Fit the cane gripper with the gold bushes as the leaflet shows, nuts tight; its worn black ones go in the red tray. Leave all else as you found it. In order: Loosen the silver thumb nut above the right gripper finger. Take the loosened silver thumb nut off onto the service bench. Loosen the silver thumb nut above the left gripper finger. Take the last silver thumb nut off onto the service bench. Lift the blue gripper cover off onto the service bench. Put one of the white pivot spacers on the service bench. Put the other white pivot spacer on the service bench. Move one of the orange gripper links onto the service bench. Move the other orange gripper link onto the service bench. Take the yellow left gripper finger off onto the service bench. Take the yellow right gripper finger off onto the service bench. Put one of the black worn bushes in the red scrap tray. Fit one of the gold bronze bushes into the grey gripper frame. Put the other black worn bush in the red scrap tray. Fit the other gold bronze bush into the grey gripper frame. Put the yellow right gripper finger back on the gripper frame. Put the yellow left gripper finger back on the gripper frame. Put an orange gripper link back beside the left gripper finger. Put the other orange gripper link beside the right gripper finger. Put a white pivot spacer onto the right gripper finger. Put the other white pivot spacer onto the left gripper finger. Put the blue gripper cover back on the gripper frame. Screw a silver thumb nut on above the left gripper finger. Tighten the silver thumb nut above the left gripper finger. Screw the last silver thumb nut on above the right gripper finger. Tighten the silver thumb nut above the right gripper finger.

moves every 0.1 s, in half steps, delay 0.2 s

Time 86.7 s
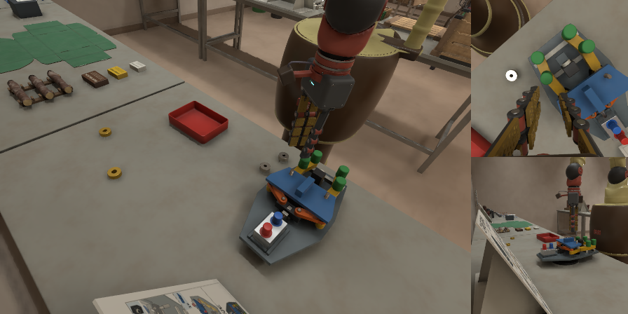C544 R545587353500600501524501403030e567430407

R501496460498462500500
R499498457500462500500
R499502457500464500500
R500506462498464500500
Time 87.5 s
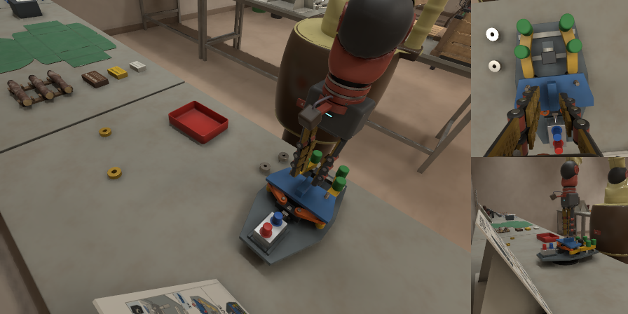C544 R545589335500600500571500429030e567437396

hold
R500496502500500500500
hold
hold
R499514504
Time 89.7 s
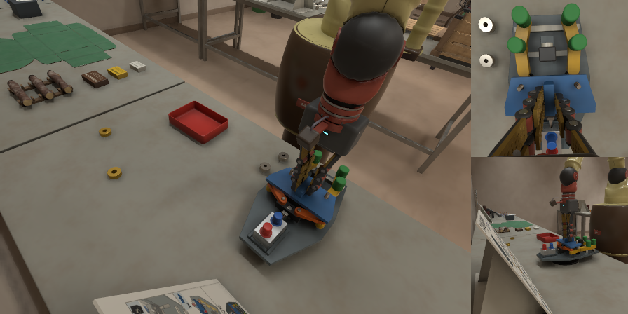C544 R545595333500600500574500432016e566442392

hold
hold
hold
R501486504
R501472504
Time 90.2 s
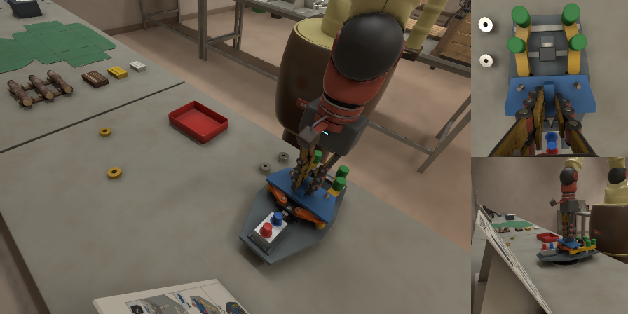C544 R545595333500600500574500432016e566442392

R500460502
R504454501
R529456497
R558460491
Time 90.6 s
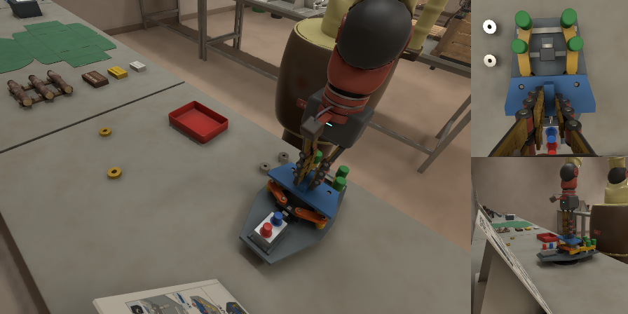C544 R545590333500600500574500432016e567439394

R585470488
R600480484
R604492485
R604502485
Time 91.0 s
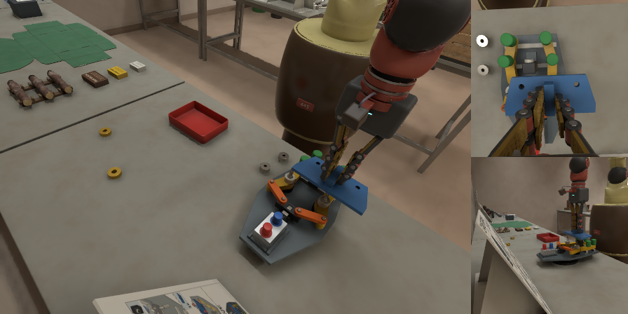C544 R559583331499600500574501432016e574434397

R602518486
R600532486
R589550488
R577566488
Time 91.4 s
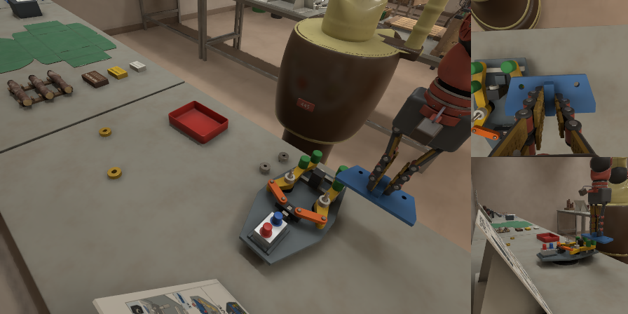C544 R582586328499600501574501432016e585435394

R558582493
R537588496
R518576501
R506554503
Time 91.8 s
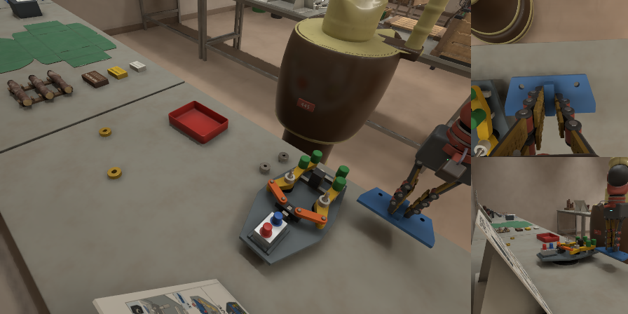C544 R597602325499600501574501432016e594444385

R500526502
R499506504
hold
hold
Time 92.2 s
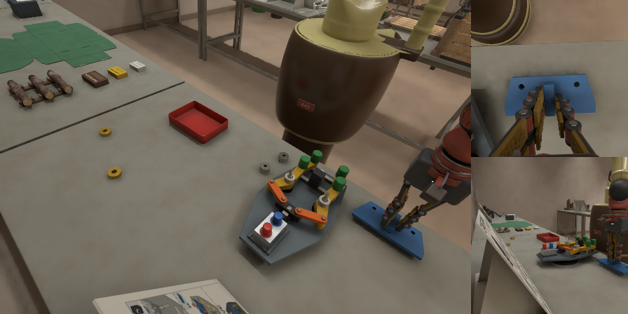C544 R599612325500600500574500432016e595453379

R500506502
R500516502
R500516502
R500508500498502500515
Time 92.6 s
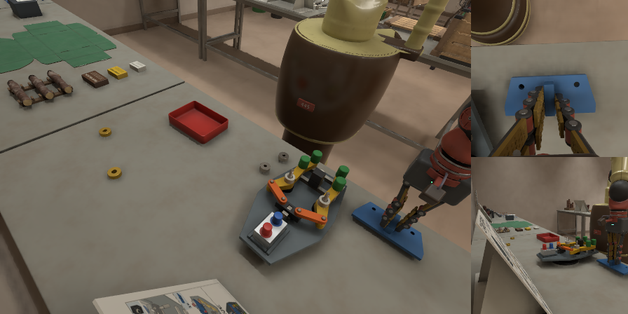C544 R599614325500600500574500432016e596454379

R500502502
hold
hold
hold
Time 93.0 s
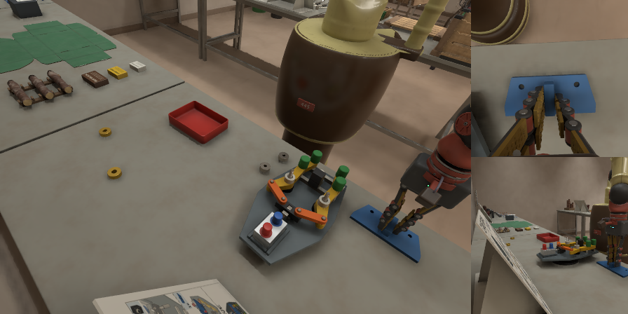C544 R599616325499600499573500432016e596456377

hold
hold
R500496502
hold
hold
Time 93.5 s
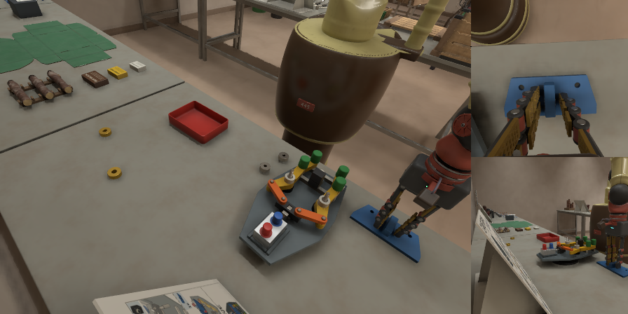C544 R599616325500600500573500432031e596456377

hold
R500474502
R495454503500500500506
R477442504500508500500
R456446511500518500500
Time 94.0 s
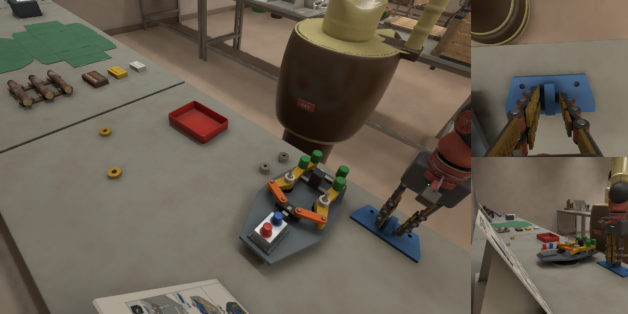C544 R599613325500600500573500432031e596455378

R436444510500526500500
R423444512502532500500
R419444511502534500500
R419448513500534500500
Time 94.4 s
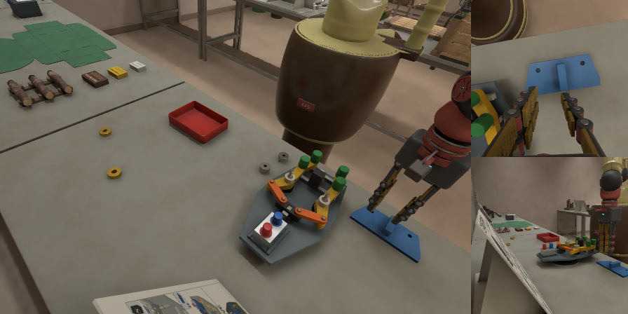C544 R588602326500600499562499422037e590446384

R419452513500534500500
R421458511502534502500
R425470512502532502500
R431480511500528500500
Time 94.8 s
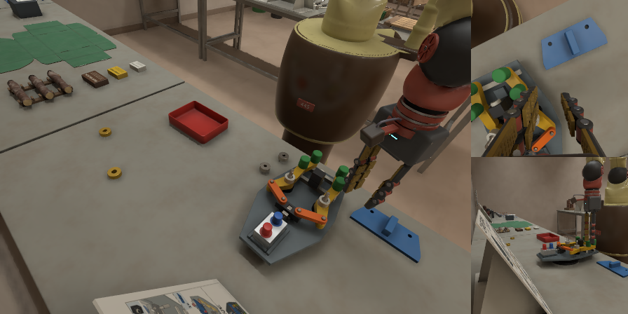C544 R572592328501600499543499410037e581439391

R450498508500520500500
R469510505502512502500
R487512504502506502500
hold
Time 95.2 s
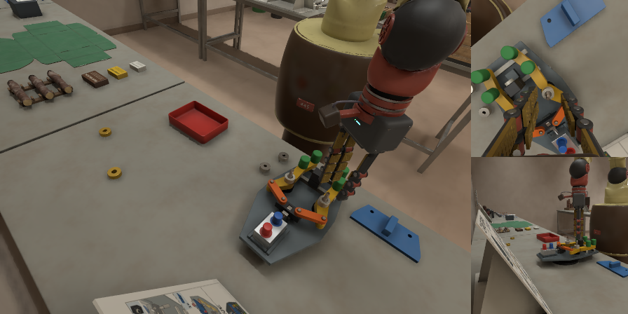C544 R557590329501600500523499403037e574438393

hold
hold
R499512504
R497528504
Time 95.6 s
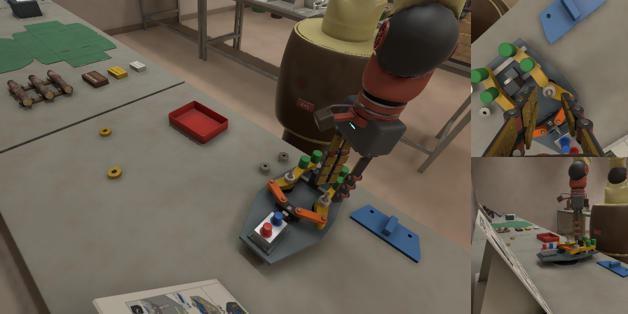C544 R556591329500600500521500402037e573439392

R498540502
R500540502
R501528504
R500510502
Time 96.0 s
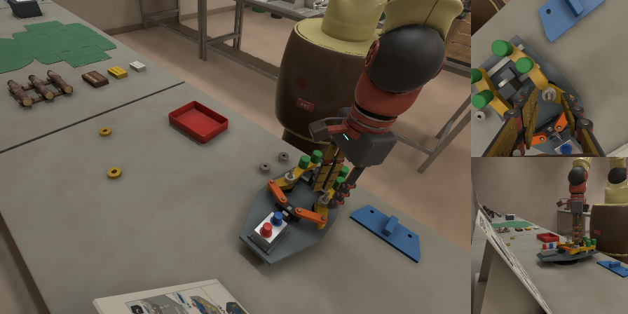C544 R556598329500600501521500402037e572443389

hold
R499498504
R500496502498500500474
hold
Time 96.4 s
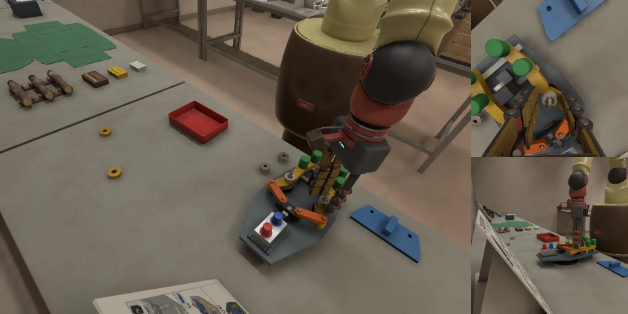C544 R556601329500600500521500402037e571445387

R500496502500500500500
hold
hold
hold
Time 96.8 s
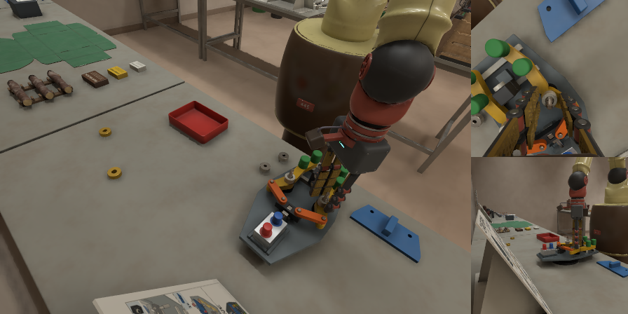C544 R556601329500600500521500402029e571445387

hold
hold
hold
hold
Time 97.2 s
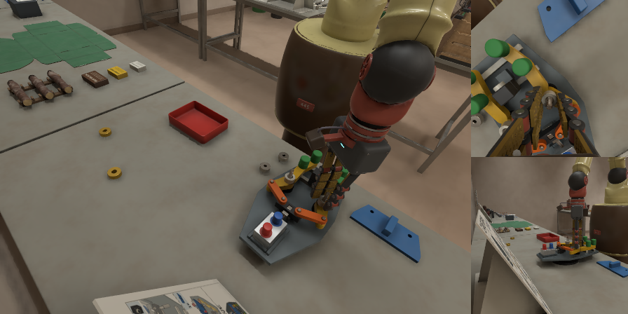C544 R556601329500600500521500402022e571445387

R499486504
R499472504
R500462502
R500460502
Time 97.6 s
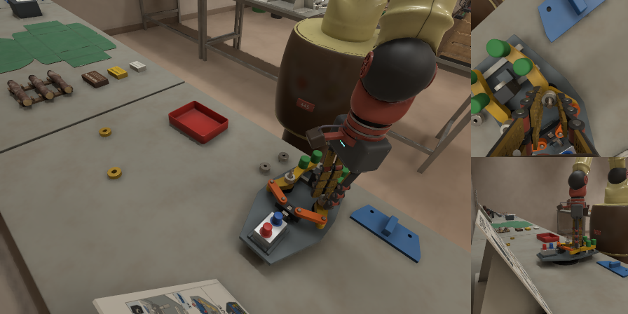C544 R556599329500600500521500402022e571445388

R500460502
R502462502
R513470494
R527480486
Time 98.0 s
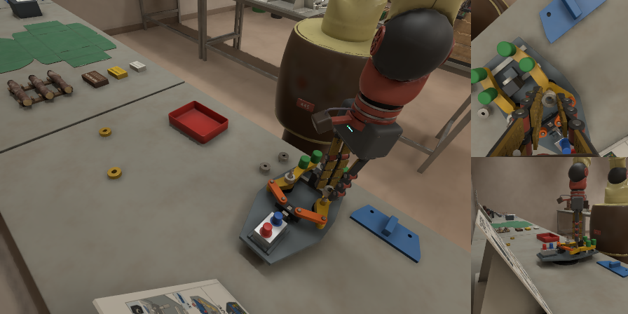C544 R556591330500600500521500402022e572440392

R552496470
R570514457
R574540457
R563562462
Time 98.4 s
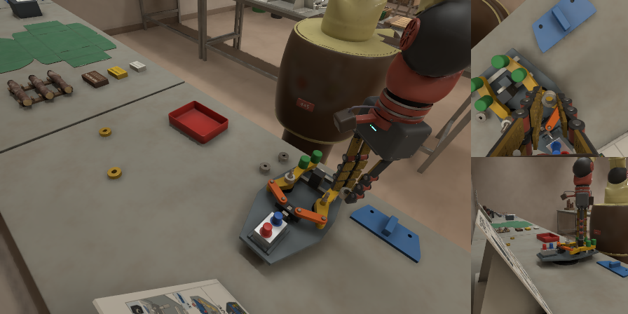C544 R564589324500600500521500402022e576439391

R545582475
R529588484
R515574494
R506552501
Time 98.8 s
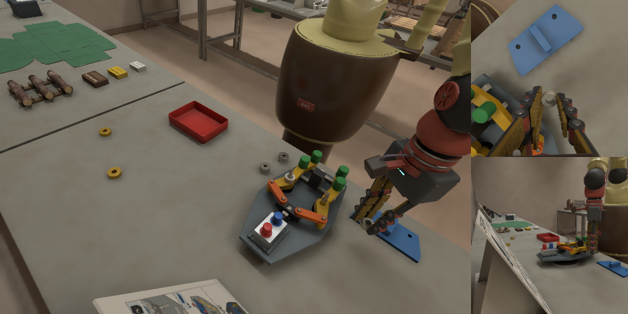C544 R577604317500600501521501402022e583450381

R501526504
hold
hold
hold
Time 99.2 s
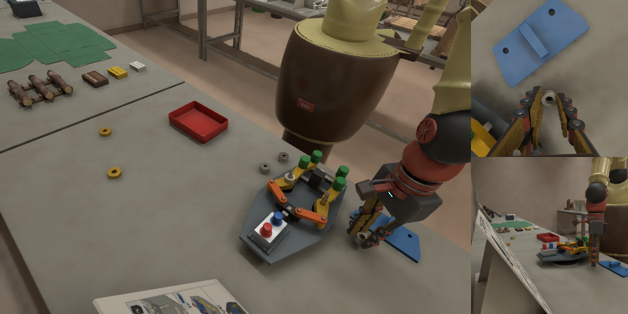C544 R578615316500600500521500402022e583458375

R498508502
R498518502
R500518502
R500508500500500500514
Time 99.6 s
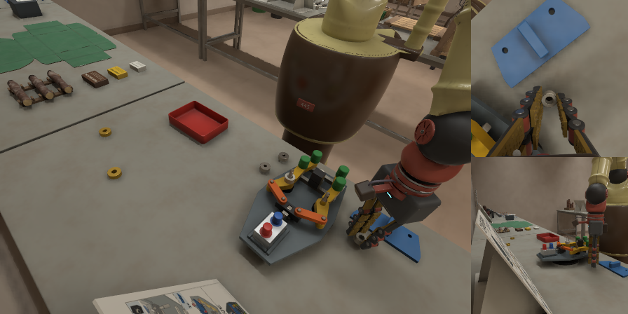C544 R578616316500600500521500402022e583459375

hold
hold
hold
R499500504
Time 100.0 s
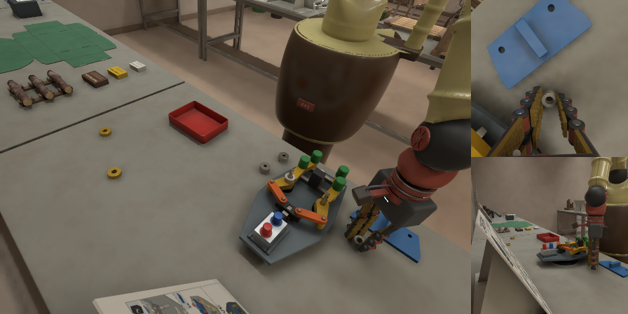C544 R578618316500600500521500402022e583461373

hold
hold
hold
R502480502
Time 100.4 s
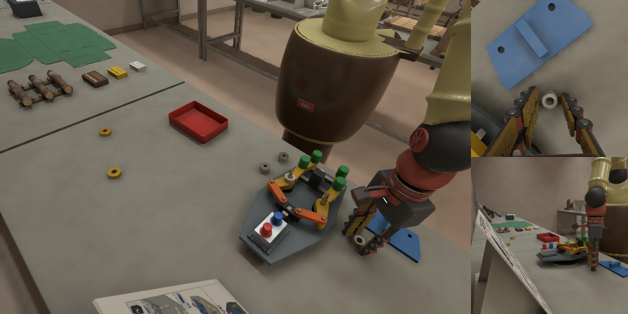C544 R578619316500600500521500402036e583462373

R500460502
R495434503498502500500
R490418511500506500500
R476408522500512500500
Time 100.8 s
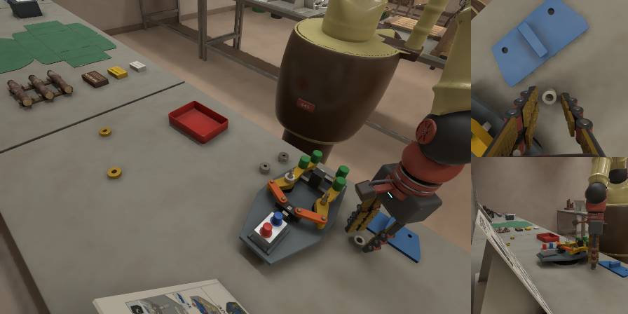C544 R578613316500600500521500402036e583459375

R460408534500520500500
R442420545502530500500
R433438552502536500500
R428458557502538500500
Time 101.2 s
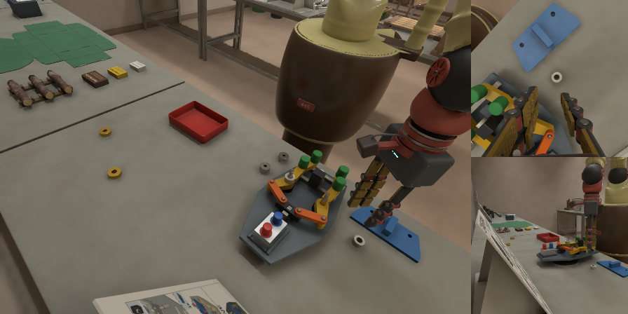C544 R572594321500600499509499400036e581445385

R428474557502538500500
R428488559502538500500
R428498559502538500500
R430506555502536500500
